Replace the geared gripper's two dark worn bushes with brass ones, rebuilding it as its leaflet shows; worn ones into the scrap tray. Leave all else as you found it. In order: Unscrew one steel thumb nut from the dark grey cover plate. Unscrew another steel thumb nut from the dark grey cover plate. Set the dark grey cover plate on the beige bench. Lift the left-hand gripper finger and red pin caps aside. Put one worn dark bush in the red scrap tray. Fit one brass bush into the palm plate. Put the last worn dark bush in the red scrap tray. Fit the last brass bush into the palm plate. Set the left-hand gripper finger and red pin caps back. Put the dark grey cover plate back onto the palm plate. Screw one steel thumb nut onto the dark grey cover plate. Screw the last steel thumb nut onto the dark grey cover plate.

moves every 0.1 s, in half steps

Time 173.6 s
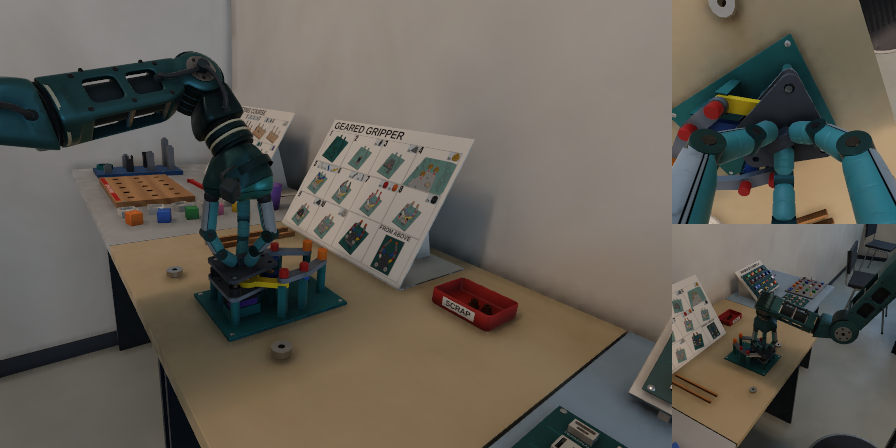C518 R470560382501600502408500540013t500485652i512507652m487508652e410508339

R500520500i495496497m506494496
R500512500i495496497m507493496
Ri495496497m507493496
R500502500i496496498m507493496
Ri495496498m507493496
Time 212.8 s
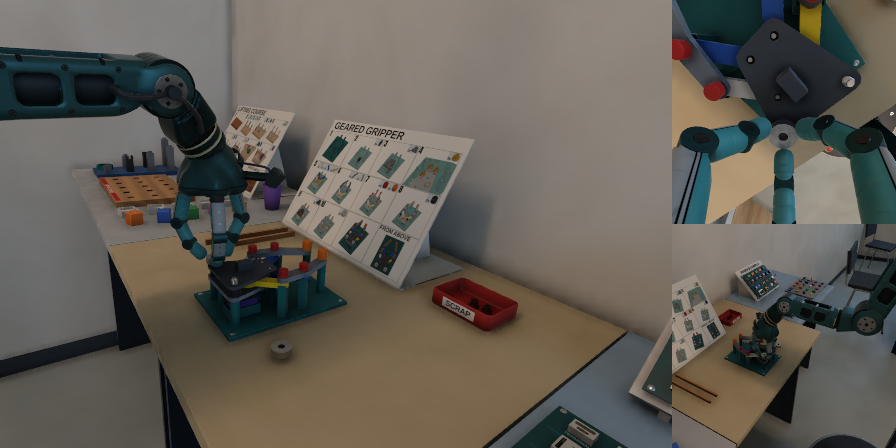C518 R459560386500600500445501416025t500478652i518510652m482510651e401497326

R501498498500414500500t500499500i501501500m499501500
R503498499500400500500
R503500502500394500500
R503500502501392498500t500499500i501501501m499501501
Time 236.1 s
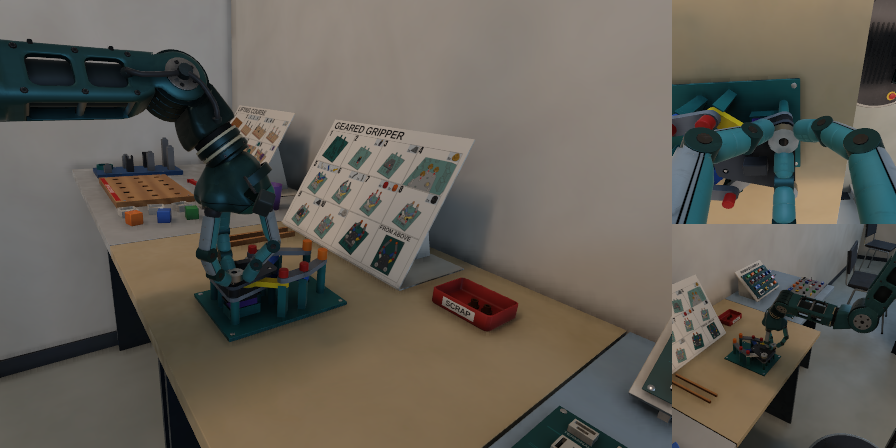C518 R470561372499600500400499503021t500481652i516509651m483510652e404496328

R500498500498608499500
R500498500498608499500
R500500500498610499500
R502500501497610501500
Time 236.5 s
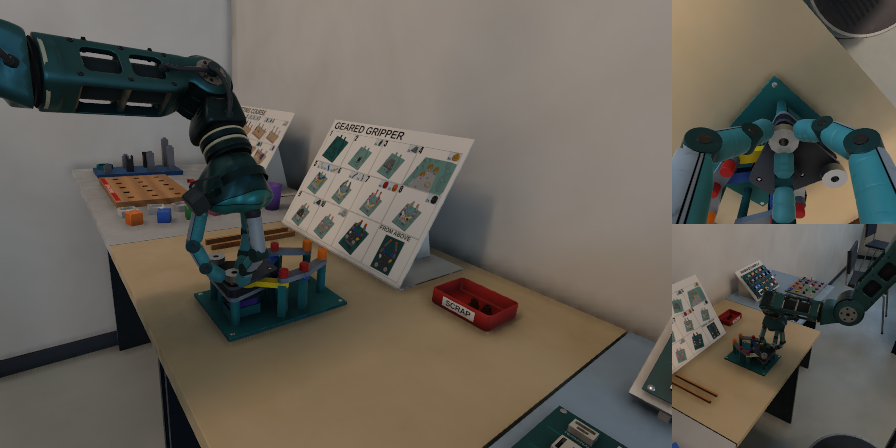C518 R470561372499600500432500573021t500481652i516509651m483510652e412491338

R502498501499608502500
R502498501500608500500
R500498500500610500500
R500498500499610502500
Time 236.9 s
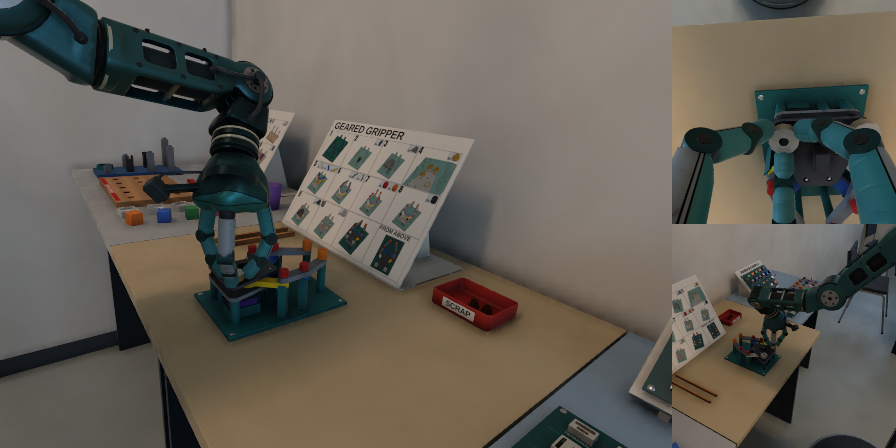C518 R470561372500600500505500600021t500481652i516509651m483510652e424482347

R500498500499608502500
R503498499499608502500
R501498498500610500500
R501498498500610500500
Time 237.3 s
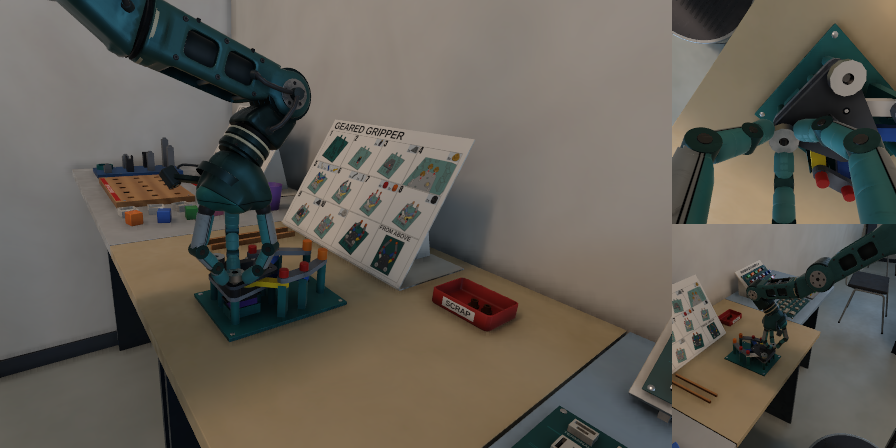C518 R470561372500600499574501567021t500482652i516509651m483510652e436473349

R500500500502610501500
R500500500503610499500
R501500498501610498500
R501500498501610498500
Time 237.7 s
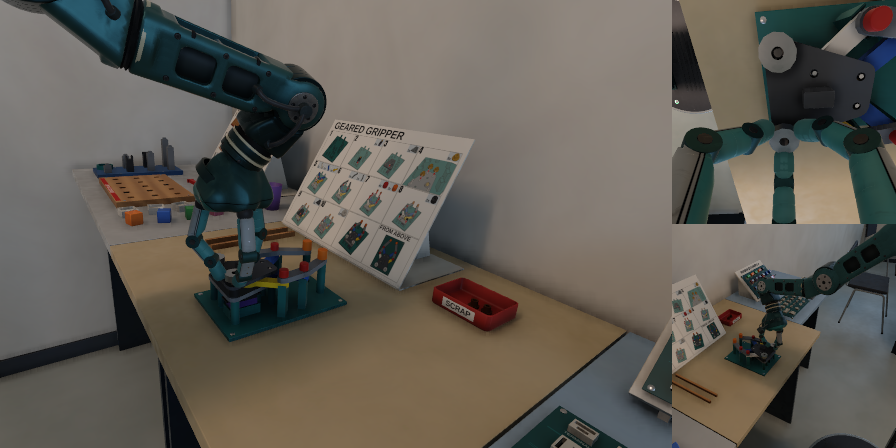C518 R470561372499600498600500494021t500482652i516509651m484509652e435478340

R501500498501610498500
R500500500503610499500
R498500499501610498500
R499498497502610497500
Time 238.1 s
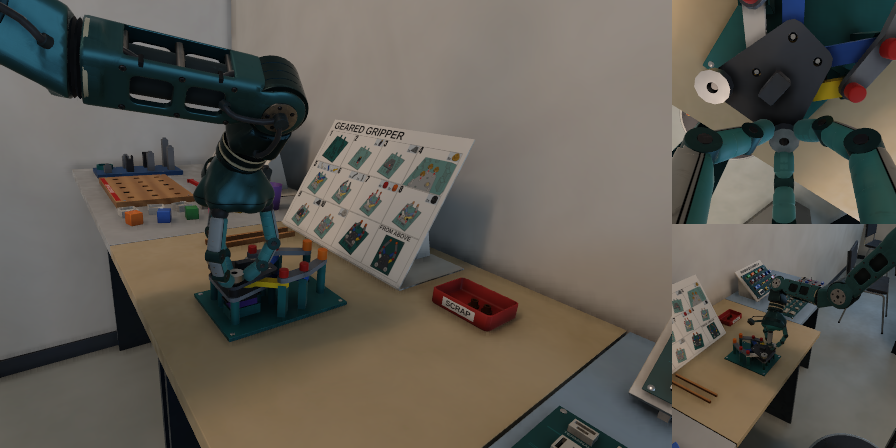C518 R470561372498600498566500425021t500482652i516509651m484509652e425488331

R501498498502612497500
R501500498501612498500
R498500499499610497500
R498498499499610497500
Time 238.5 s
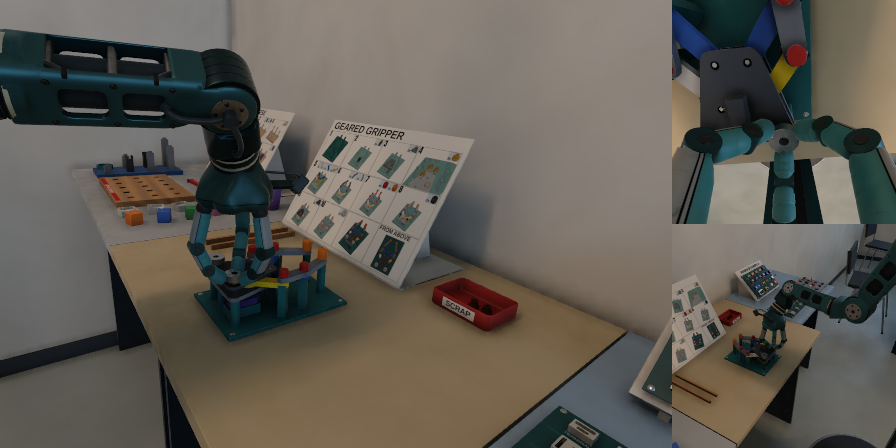C518 R470561372498600499502499400021t500481652i516509651m484509652e412495325

R498498499501606496500
R501500498501600496500
R500498500501576496500
R500498500501538496500
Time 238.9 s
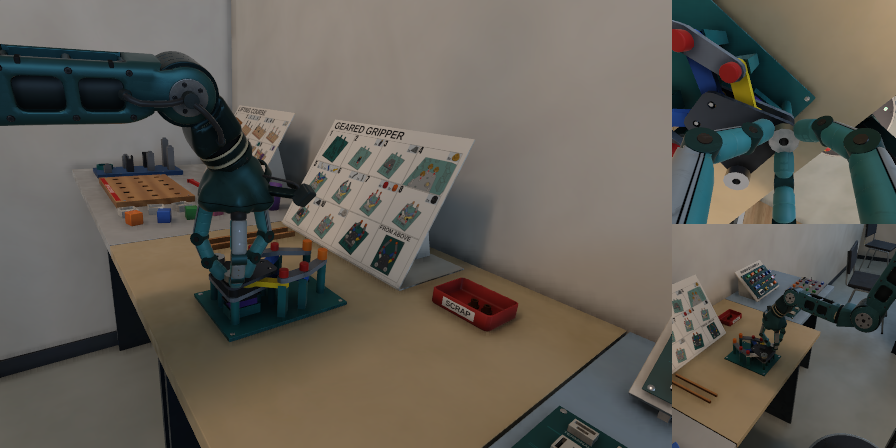C518 R470561372498600500434498425021t500481652i516509651m484509652e404497323

hold
hold
hold
hold
Rt500508497i491495496m509494495
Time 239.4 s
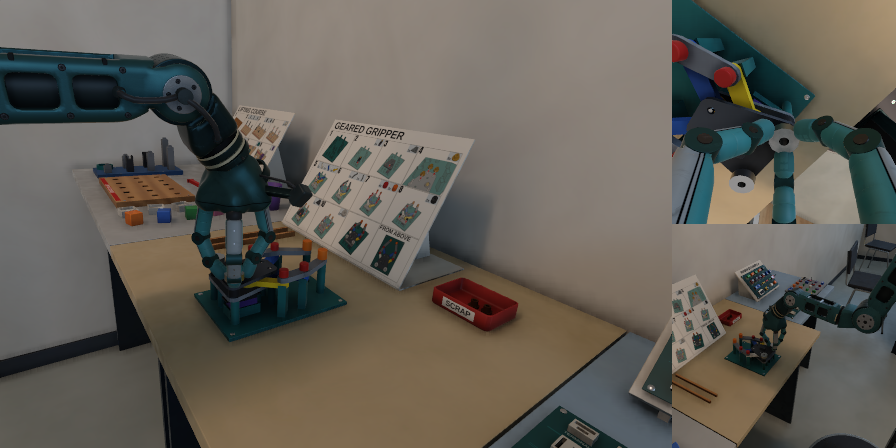C518 R470561372499600500428499431021t500481652i516509651m484509652e403497323

R501496498500498500500t500501500i499500500m501500500
R501494498t500499500i501500500m499500500
R500492500500490500500t500499500i501501500m499501500
R500494500500458500500t500498499i502501499m499501499
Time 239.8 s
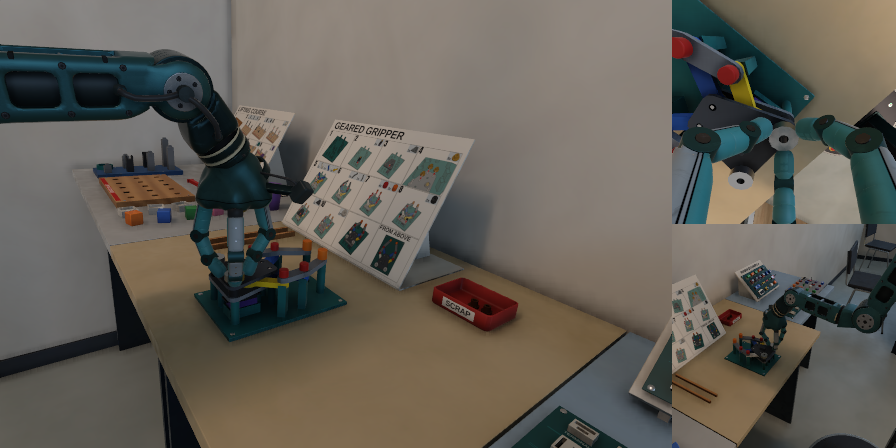C518 R470560372499600500432499426026t500479653i518511652m482511652e403497323

R498496499499424502500t500498499m498501499
R501500498500404500500i502501500
R502500501502396501500i501500500
R502500501502392501500t500499500
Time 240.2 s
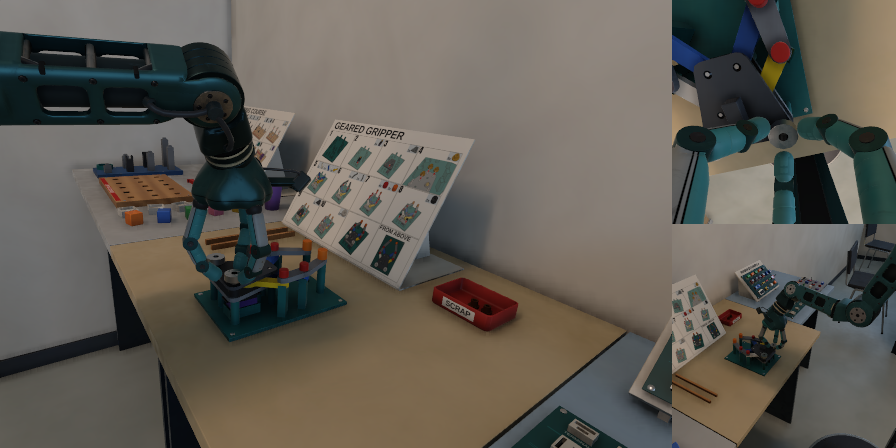C518 R470560372499600499496499400029t500477652i519511651m480512652e410495324

R502498501502392501500
R503500499502392501500i501501501m499500501
R503500499502392501500
R500500500501394503500
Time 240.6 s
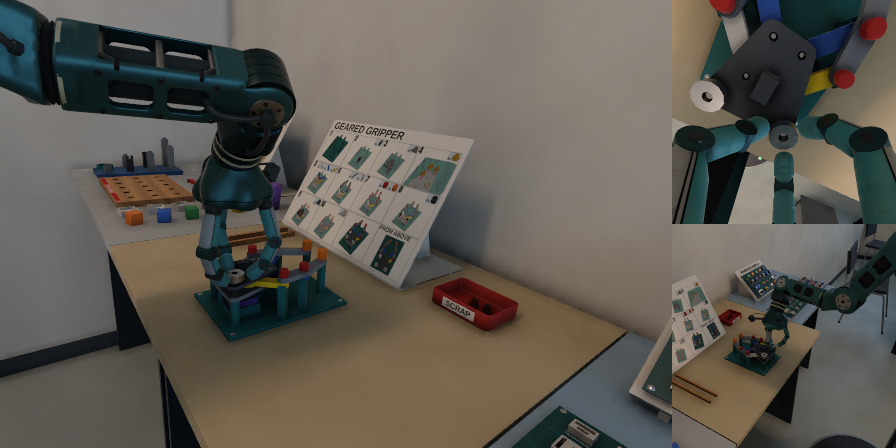C518 R470560371500600500568500427031t500476652i520512652m479512652e422490329

R500498500499394502500
R502498501499392502500t500499500
R501500503502392501500
R499500502502394501500
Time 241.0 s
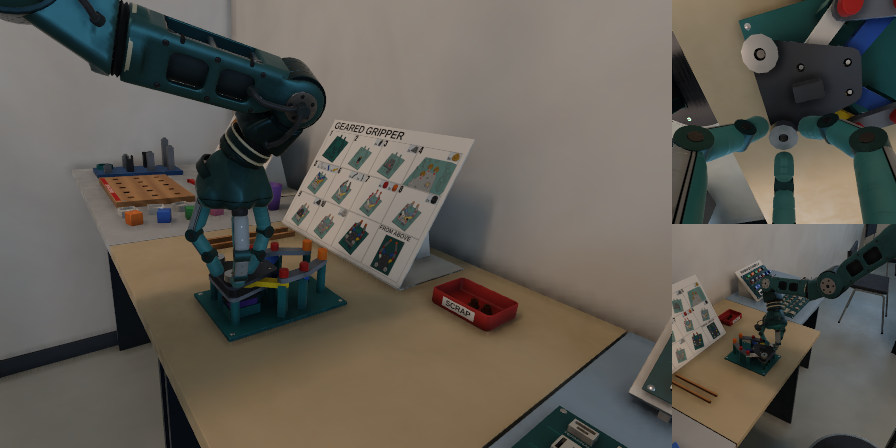C518 R470560372499600500600501496032t500476652i521512652m479512653e434480338

R500498500500394500500
R499498502500392500500
R499498502500392500500
R499500502500392500500
